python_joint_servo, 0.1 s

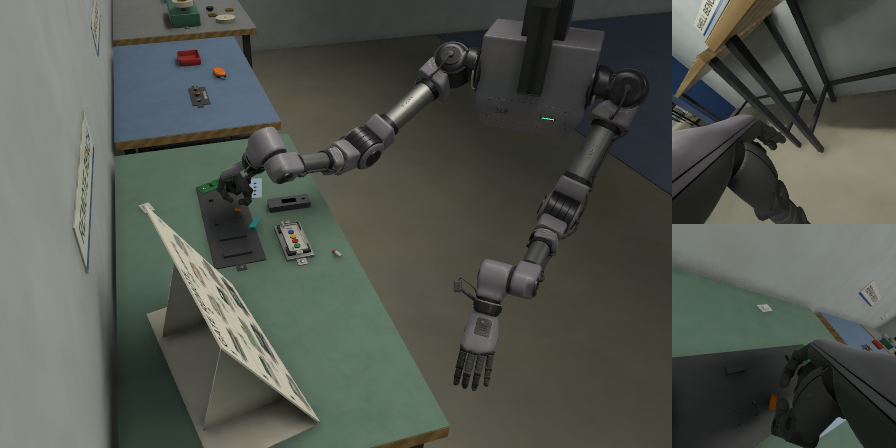R joints 49 29 56 -18 -100 75, 544 -636 830, -1 -1 -100, -19 -98 1, 6, tips 15 32 109, 22 61 110, 5 44 74, -11 40 66, -27 37 60. L joints 27 -14 65 163 55 -172, 623 26 596, 0 0 -100, -100 -1 0, 96, tips 15 12 123, 26 -105 124, 5 -106 125, -16 -106 122, -40 -102 103. Torso joints 277. Base. Camera 1644 136 1673, -75 -33 -57, -41 91 0
right.servo_j([0.850, 0.505, 0.972, -0.321, -1.751, 1.306])
right.gripper.move(0.006)
right.move_thumb(0.015, 0.032, 0.109)
right.move_index(0.022, 0.061, 0.110)
right.move_middle(0.005, 0.044, 0.074)
right.move_ring(-0.011, 0.040, 0.066)
right.move_little(-0.027, 0.037, 0.060)
left.servo_j([0.466, -0.241, 1.129, 2.847, 0.964, -3.010])
left.gripper.move(0.096)
left.move_thumb(0.015, 0.012, 0.123)
left.move_index(0.026, -0.105, 0.124)
left.move_middle(0.005, -0.106, 0.125)
left.move_ring(-0.016, -0.106, 0.122)
left.move_little(-0.040, -0.102, 0.103)
torso.move(0.277)
base.move(0.000, 0.000, 0.000)

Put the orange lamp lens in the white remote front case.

right.servo_j([0.841, 0.500, 0.949, -0.320, -1.724, 1.321])
right.gripper.move(0.011)
right.move_thumb(0.015, 0.027, 0.109)
right.move_index(0.022, 0.066, 0.110)
right.move_ring(-0.012, 0.040, 0.065)
